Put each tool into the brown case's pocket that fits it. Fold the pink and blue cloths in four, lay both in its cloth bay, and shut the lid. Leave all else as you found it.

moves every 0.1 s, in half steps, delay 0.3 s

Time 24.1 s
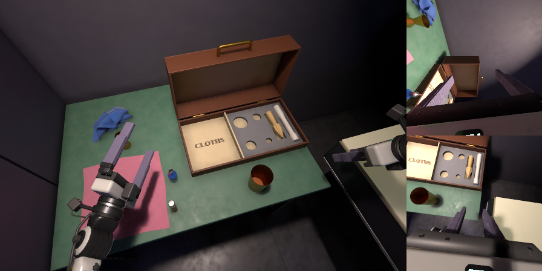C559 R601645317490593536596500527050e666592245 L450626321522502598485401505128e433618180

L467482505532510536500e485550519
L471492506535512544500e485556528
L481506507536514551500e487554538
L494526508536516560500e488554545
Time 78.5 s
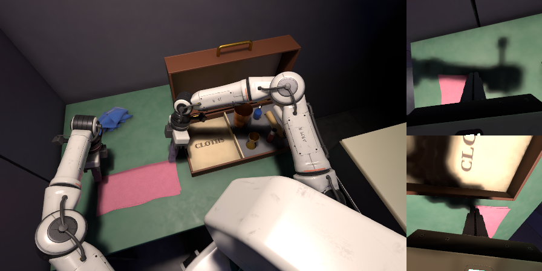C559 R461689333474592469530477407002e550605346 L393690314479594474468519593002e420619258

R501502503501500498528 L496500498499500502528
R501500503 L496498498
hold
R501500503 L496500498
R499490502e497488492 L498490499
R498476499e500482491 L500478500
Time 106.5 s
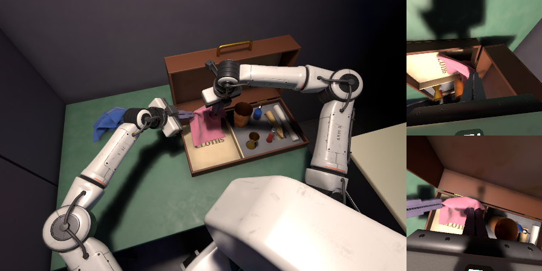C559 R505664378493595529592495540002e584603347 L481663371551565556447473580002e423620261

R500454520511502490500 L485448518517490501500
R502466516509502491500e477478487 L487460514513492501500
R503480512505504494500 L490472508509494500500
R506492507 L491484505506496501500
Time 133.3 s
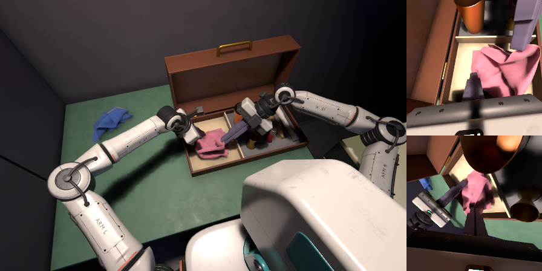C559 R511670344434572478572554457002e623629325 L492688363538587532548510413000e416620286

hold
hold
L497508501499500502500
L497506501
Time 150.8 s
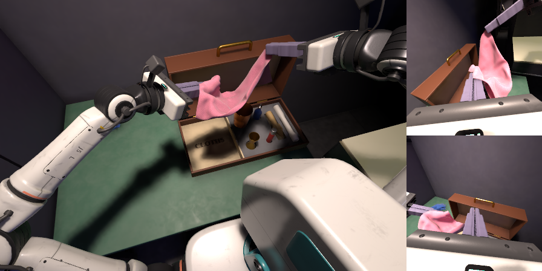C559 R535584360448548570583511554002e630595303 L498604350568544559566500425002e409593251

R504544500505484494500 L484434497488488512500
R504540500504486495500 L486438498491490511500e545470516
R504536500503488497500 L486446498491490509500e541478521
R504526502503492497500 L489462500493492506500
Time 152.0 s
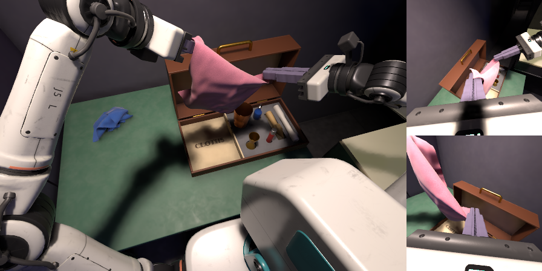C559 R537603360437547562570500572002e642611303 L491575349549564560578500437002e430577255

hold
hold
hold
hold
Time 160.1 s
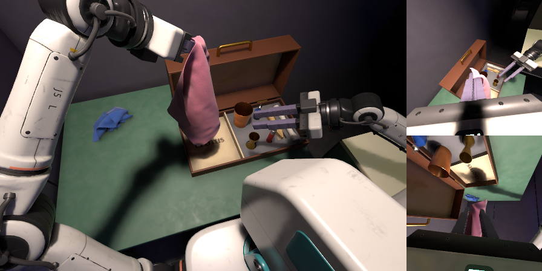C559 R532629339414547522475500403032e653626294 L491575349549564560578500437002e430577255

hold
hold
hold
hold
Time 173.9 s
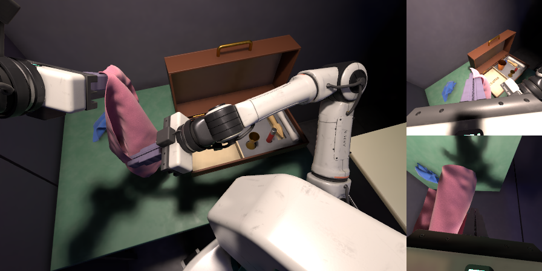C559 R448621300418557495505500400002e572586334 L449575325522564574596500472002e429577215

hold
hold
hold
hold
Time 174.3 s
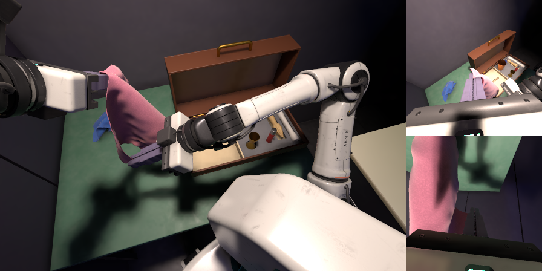C559 R448621300418557496505500400002e572586334 L449575325522564574596500472002e429577215

hold
hold
hold
hold
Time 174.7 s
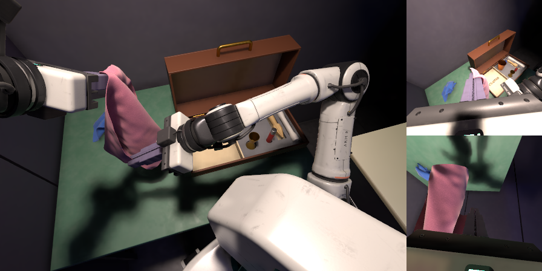C559 R448621300418557496505500400002e572586334 L449575325522564574596500472002e429577215

hold
hold
hold
hold
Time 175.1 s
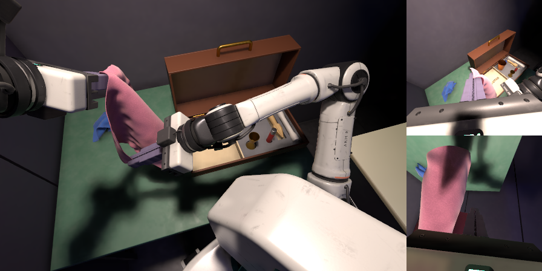C559 R448621300418557496505500400002e572586334 L449575325522564574596500472002e429577215

hold
hold
hold
hold
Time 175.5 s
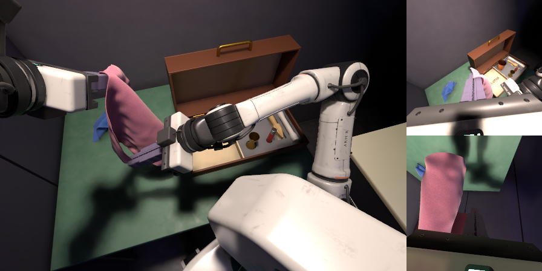C559 R448621300418557496506500400002e572586334 L449575325522564574596500472002e429577215

hold
hold
hold
hold
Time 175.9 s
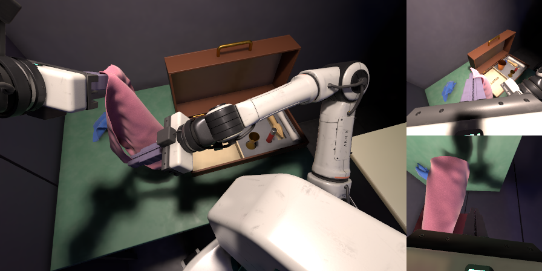C559 R448621300418557496506500400002e572586334 L449575325522564574596500472002e429577215

hold
hold
hold
hold
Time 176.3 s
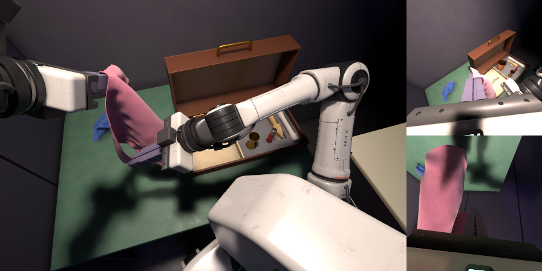C559 R448621300418557496505500400002e572586334 L449575325522564574596500472002e429577215

hold
hold
hold
hold
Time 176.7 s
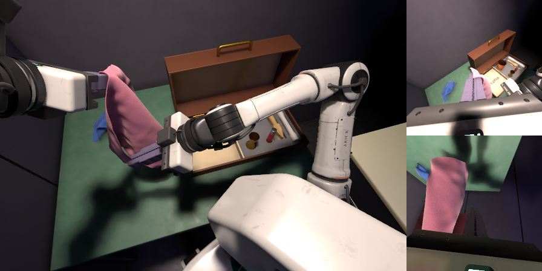C559 R448621300418557496505500400002e572586334 L449575325522564574596500472002e429577215

hold
hold
hold
hold
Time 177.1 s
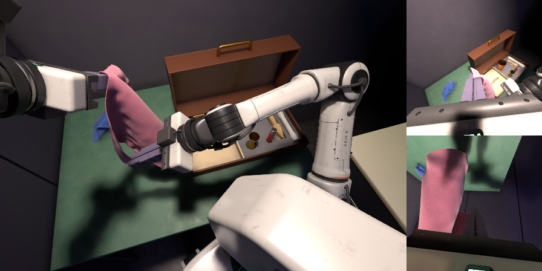C559 R448621300418557496505500400002e572586334 L449575325522564574596500472002e429577215

hold
hold
hold
hold
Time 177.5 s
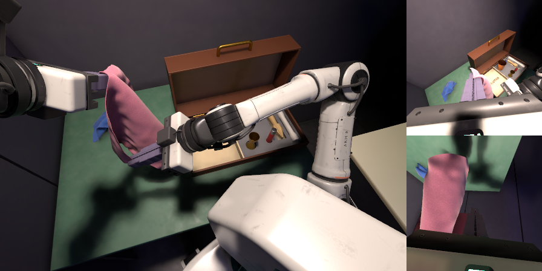C559 R448621300418557496505500400002e572586334 L449575325522564574596500472002e429577215

hold
hold
hold
hold
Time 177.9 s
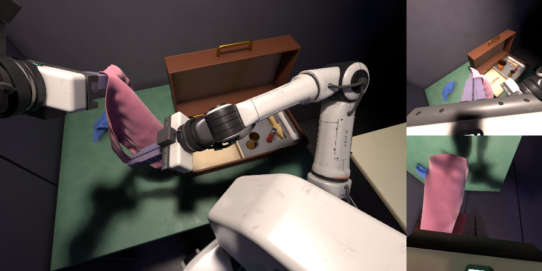C559 R448621300418557496505500400002e572586334 L449575325522564574596500472002e429577215

hold
hold
hold
hold
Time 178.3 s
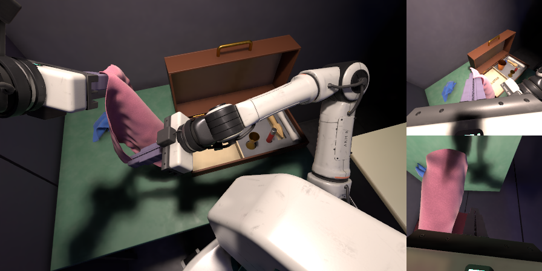C559 R448621300418557496505500400002e572586334 L449575325522564574596500472002e429577215

hold
hold
hold
hold
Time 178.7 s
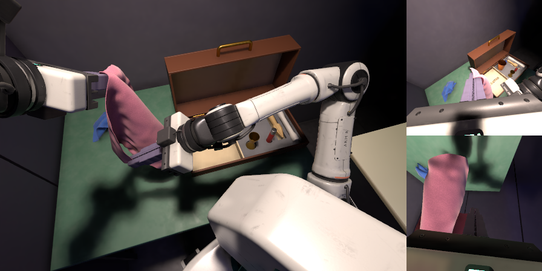C559 R448621300418557496505500400002e572586334 L449575325522564574596500472002e429577215

hold
hold
hold
hold
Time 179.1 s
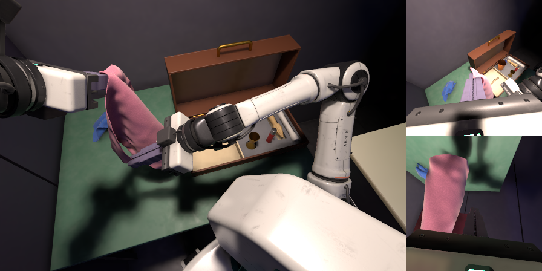C559 R448621300418557496505500400002e572586334 L449575325522564574596500472002e429577215

hold
hold
hold
R499500502 L497500501
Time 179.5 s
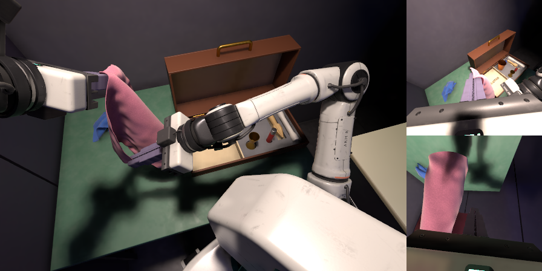C559 R448621300418557496505500400002e572586334 L449575325522564574596500472002e429577215

R501498513503500499500 L490504507502498501500
R501496527505502498500 L483512514503496503500
R503494547510504498500 L467520525505492504500
R503492567513504495500 L451526535506486505500
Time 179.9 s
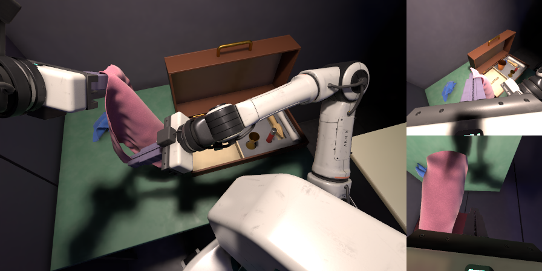C559 R448621300418557496506500400002e572586334 L449575325522564574596500472002e429577215

R501490584517504492500 L441532543508482506500
R502488593519506493500 L435536547509480509500
R503486596519506493500 L433536546510480511500
R503486596519506491500 L433536546510480511500
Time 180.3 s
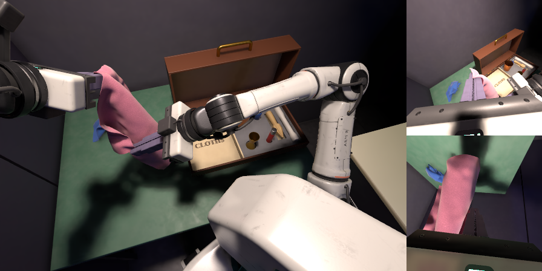C559 R449619310419559501503507400002e573588335 L442579330516562577597503477002e427578215

R503488596518506490500e494500499 L431536546508480510500
R503488596518506490500 L430538547508480510500e493510521
R504486594518504490500 L433536546508480512500e496508524
R504488594518504489500 L433536546508480512500e496508529
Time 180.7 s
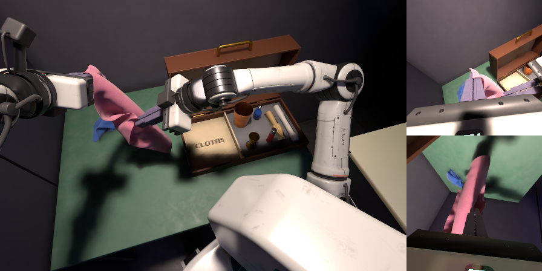C559 R449617330423563512501520402002e573590338 L428587341500557582599512492002e425580217

R504488594517504488500 L431536546507480514500e498510534
R502488593515506487500 L431536546505478513500e502510538
R504488594514506489500 L432536544505478513500e501512542
R504486592514504489500 L434534543505478513500e502514545
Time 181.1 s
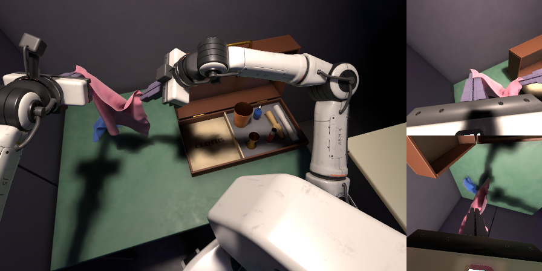C559 R450614351429567523500532405002e570590338 L413595351483552584598520507002e423582222

R505488586514502489500 L438534540505480513500e501520547
R503490576511502490500 L445528534503484512500e503520543
R502490554508504493500 L461520524502488510500e500516533
R501494531506502496500 L476510515502492505500e501510522
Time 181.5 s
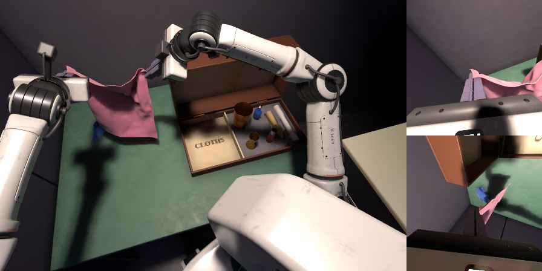C559 R451611371436570531501541409002e563591338 L398604360465547581593528523002e423585232

R502496516505502498500 L488506508501494503500e500508511
R500498509 L495502502e496508505
R499498502
hold
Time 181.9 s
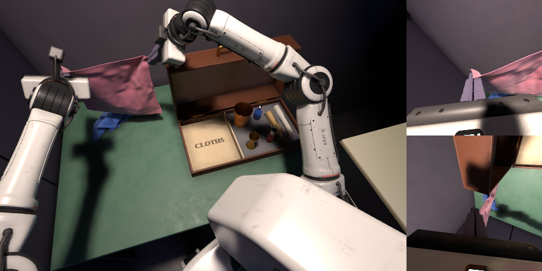C559 R451610383441572536503546411002e556592337 L389608366455543578588534532002e423589239

hold
hold
L500500500
hold
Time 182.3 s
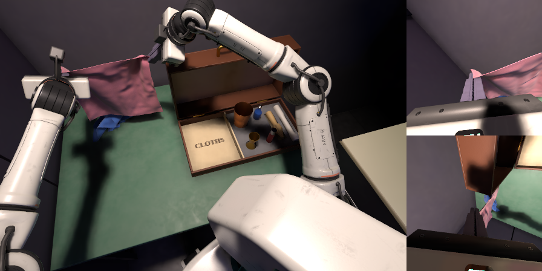C559 R451609384442572537502547412002e555592337 L388609367454543578588535533002e423590240

hold
hold
hold
hold
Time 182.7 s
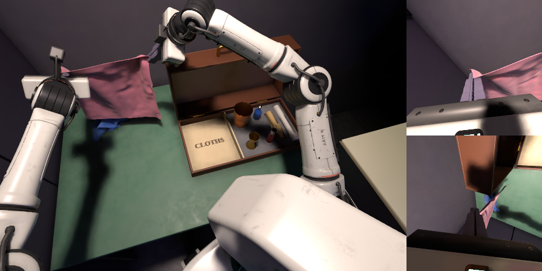C559 R451609384442572537502547412002e555592337 L388609367454543578588534533002e423590240

hold
hold
hold
hold
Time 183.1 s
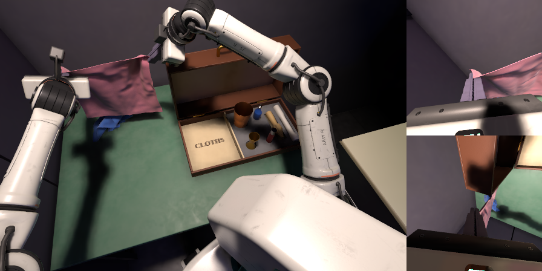C559 R451609384442572537502547412002e555592337 L388609367454543578588534533002e423590240

hold
hold
hold
hold
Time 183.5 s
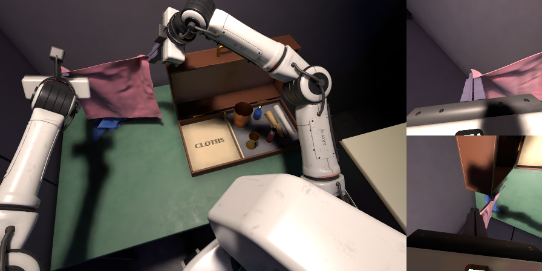C559 R451609384442572537502547412002e555592337 L388609367454543578588534533002e423590240

hold
hold
hold
hold
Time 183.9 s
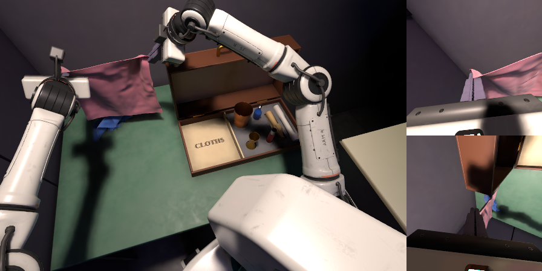C559 R451609384442572537502547412002e555592337 L388609367454543578588534533002e423590240

hold
hold
hold
hold
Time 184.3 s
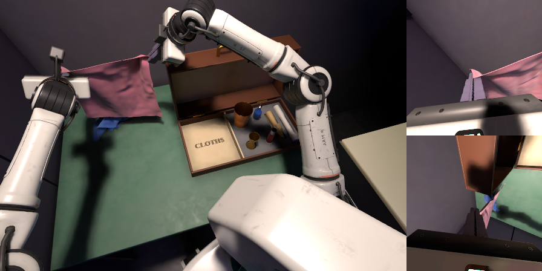C559 R451609384442572537502547412002e555592337 L388609367454543578588534533002e423590240

hold
hold
hold
hold
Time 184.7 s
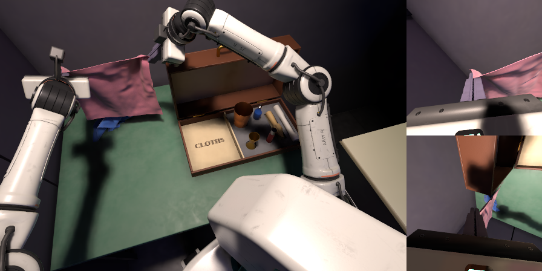C559 R451609384442572537502547412002e555592337 L388609367454543578588534533002e423590240

hold
hold
hold
hold
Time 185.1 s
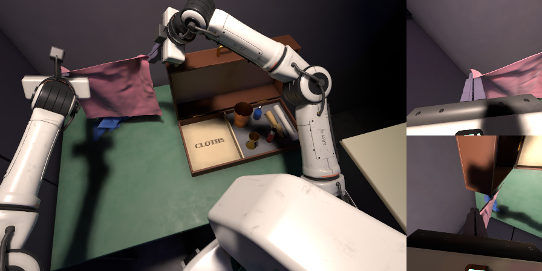C559 R451609384442572537502547412002e555592337 L388609367454543578588534533002e423590240

hold
hold
hold
hold
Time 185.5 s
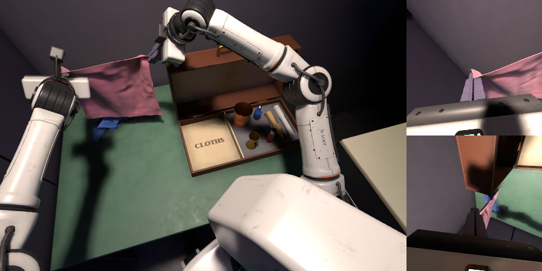C559 R451609384442572537502547412002e555592337 L388609367454543578588534533002e423590240

L501500498
R504504495501500498500 L504504495498500499500
R507510490500500496500 L509508491496500498500
R508522486500502491500 L511522485491500496500
R509536484500502485500 L509536484485498495500
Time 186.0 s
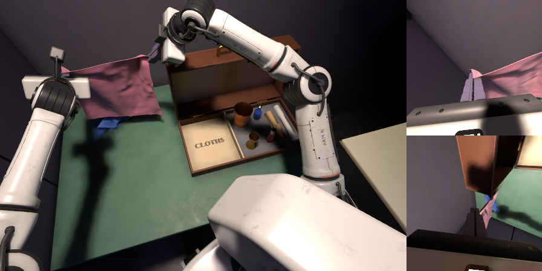C559 R451609384442572537502547412002e555592337 L388609366454543578588534533002e423590239

R507550484500504480500 L508550486481498494500
R506558483498504479500 L507560484477498492500
R508560473497502483500 L509560471477498492500
R512558459497502488500 L512558459481498494500
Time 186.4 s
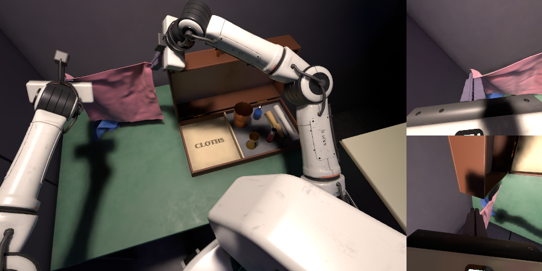C559 R453615381448577538505547412002e556591336 L390615363455550574589534531002e423590239

R518554445 L516554446485498495500
R518550436498500495500 L518552436486498496500
R519552434 L518552431486500496500
R519554434 L518556431486500498500
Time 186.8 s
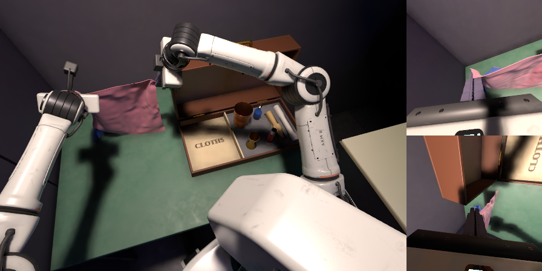C559 R455628374458583538508545411002e555592336 L393628356457563565590534527002e421591239

R519556434e523492497 L519558434485500500500e476510461
R520560432497498497500e515492496 L519560434485502500500e479512464
R518564431 L519564434482504501500e483508466
R517564433 L519566434481504502500e479516469
